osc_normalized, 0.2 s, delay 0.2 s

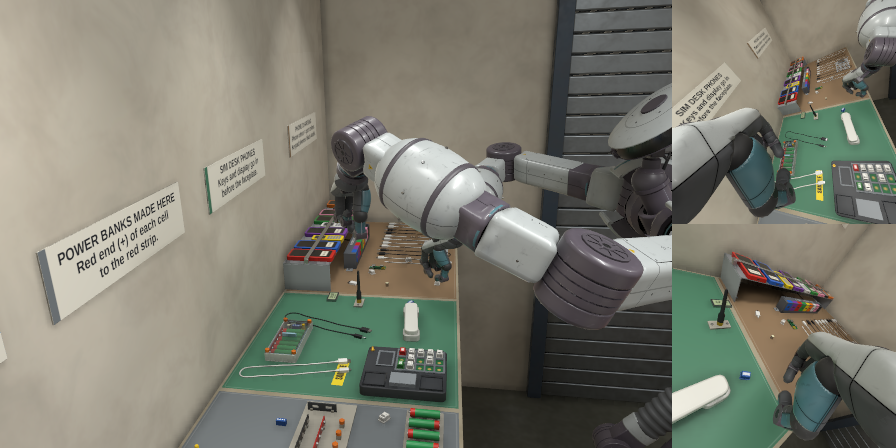R 633 -213 84, 0 1 -100, 58 -82 -1, 6, tips 24 39 133, 26 77 135, 9 54 93. L 800 247 384, 0 0 -100, -50 87 0, 10, tips 24 -37 133, 26 -80 136, 9 -55 93. Base. Camera 599 1330 773, 20 -93 -31, -98 -20 -4

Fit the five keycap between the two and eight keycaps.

[-0.039, -0.294, -0.089, -0.002, -0.007, -0.333, 0.90, 0.000, 0.000, 0.000, 0.000, 0.000, 0.000, 0.000, 0.000, 0.000, 0.000, 0.000, 0.000, 0.000, 0.000, 0.000, 0.83, 0.000, 0.000, 0.000, 0.000, 0.000, 0.000, 0.000, 0.000, 0.000, 0.000, 0.000, 0.000]
